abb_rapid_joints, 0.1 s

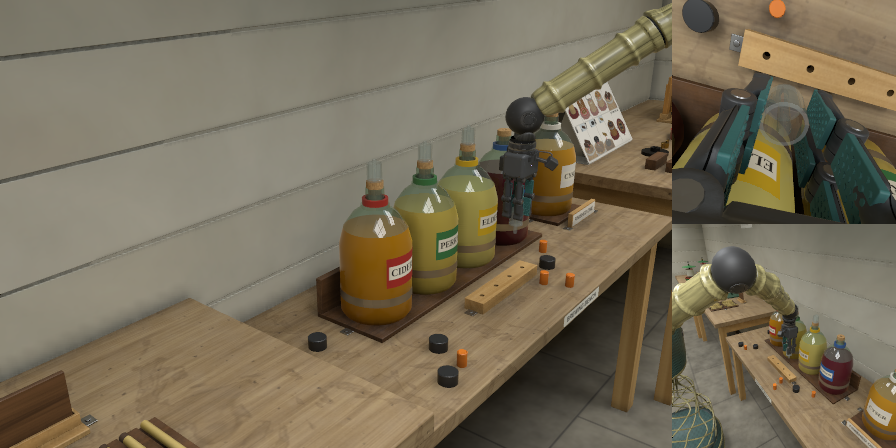R joints 134 38 30 109 -63 -55 39, 710 -268 192, 1 1 -100, -9 100 1, 30. Torso joints 562. Base. Camera -131 1107 770, 69 -63 -36, -68 -73 -3
MoveAbsJ [133.9,38.4,30.3,109.1,-62.6,-55.2,39.2], vmax, fine, tool0;
g_MoveTo 30.2;
Set_torso [562.4];
Set_base [0.0,0.0,0.0];

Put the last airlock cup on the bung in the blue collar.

MoveAbsJ [136.7,40.2,31.2,106.3,-60.0,-60.5,35.0], vmax, fine, tool0;
g_MoveTo 26.9;
Set_base [0.1,0.0,0.0];
